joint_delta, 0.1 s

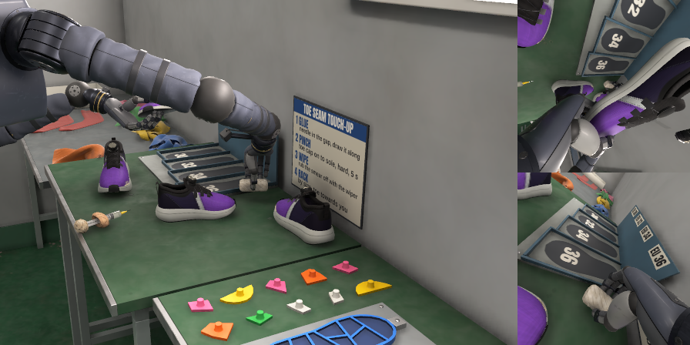R joints 57 54 -80 68 110 -37 -51, 592 -335 913, 1 3 -100, 70 72 2, 32, tips 17 23 124, 21 71 125, 4 70 125, -13 68 121, -27 67 109. L joints 12 13 -36 114 -129 48 -25, 475 -94 1114, 42 -84 35, -8 34 94, 22, tips 15 -27 124, 20 -65 125, 4 -62 125, -12 -57 119, -28 -62 109. Torso joints 844. Base. Camera -666 -1238 1504, 77 54 -34, 57 -82 0

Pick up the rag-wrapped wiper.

R511533522567516466510485t501527491i499484496m500492498r500496499l500500500 L500500499501497500499485t496474491i499521492m500509496r500504498 B500500500
